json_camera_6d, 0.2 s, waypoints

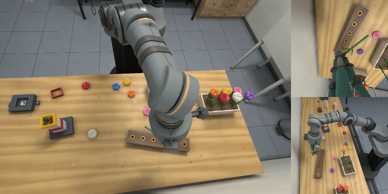R 81 150 495, 12 54 84, -83 -40 38, 17. Base. Camera 730, 9 -41 -91
{"arm": {"position": [0.081, 0.150, 0.495], "rotation": [-0.540, 0.742, -0.398, -0.833, -0.404, 0.378], "gripper": 0.017}, "base": [0.000, 0.000, 0.000]}

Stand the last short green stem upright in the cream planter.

{"arm": {"position": [0.073, 0.110, 0.479], "rotation": [-0.440, 0.843, -0.309, -0.852, -0.284, 0.440], "gripper": 0.013}, "base": [0.000, -0.001, 0.000]}
